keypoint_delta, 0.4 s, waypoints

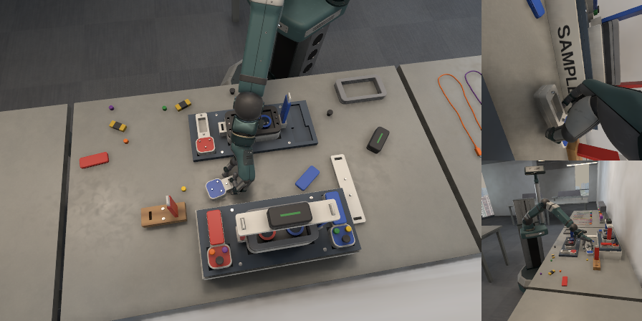R -7 804 268, -50 84 -23, 41 -1 -91, 30, tips 15 14 125, 15 73 126, 6 44 74. Base. Camera 826, 3 92 39, 100 -3 0

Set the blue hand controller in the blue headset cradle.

R500500500504500490496500510t500507500i500490500m500500500 B500500500
